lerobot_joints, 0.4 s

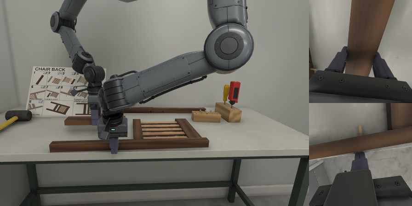R joints -2 18 -117 86 45 -56 25, -62 10 18, 17 20 -97, 76 -65 0, 0. L joints -12 56 -86 114 16 -56 34, -3 228 57, 0 0 -100, 65 76 0, 60. Torso joints 655. Base. Camera -413 -492 349, 72 65 -25, 67 -74 4
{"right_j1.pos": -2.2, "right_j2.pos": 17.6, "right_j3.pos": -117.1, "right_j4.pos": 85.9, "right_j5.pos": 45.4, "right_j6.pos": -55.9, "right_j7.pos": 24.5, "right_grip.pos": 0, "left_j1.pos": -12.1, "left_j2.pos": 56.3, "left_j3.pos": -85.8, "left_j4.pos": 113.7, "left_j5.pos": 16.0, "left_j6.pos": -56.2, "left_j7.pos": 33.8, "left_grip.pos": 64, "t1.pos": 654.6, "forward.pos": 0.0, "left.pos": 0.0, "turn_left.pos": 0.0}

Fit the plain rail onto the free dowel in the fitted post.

{"right_j1.pos": -2.3, "right_j2.pos": 17.6, "right_j3.pos": -117.1, "right_j4.pos": 85.7, "right_j5.pos": 45.2, "right_j6.pos": -55.8, "right_j7.pos": 24.6, "right_grip.pos": 5, "left_j1.pos": -19.2, "left_j2.pos": 52.8, "left_j3.pos": -71.5, "left_j4.pos": 114.1, "left_j5.pos": 8.2, "left_j6.pos": -59.1, "left_j7.pos": 64.4, "left_grip.pos": 53, "t1.pos": 655.3, "forward.pos": -0.1, "left.pos": -0.1, "turn_left.pos": 0.0}
